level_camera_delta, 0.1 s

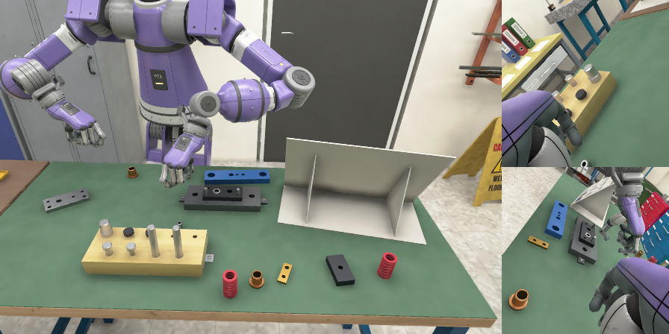R -449 489 832, 0 100 0, 96 0 -26, 26, tips 16 18 107, 16 75 108, 6 43 75, -10 40 66. L -176 538 732, 0 100 -2, 50 2 86, 22, tips 16 -21 107, 17 -72 108, 6 -43 75, -10 -40 66. Base. Camera 632, 2 55 84, 100 -3 0

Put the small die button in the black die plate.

R500500500500500500499t500500500i500500500m500500500r500500500 L485502480500519500499t500501500i499500500m500500500r500500500
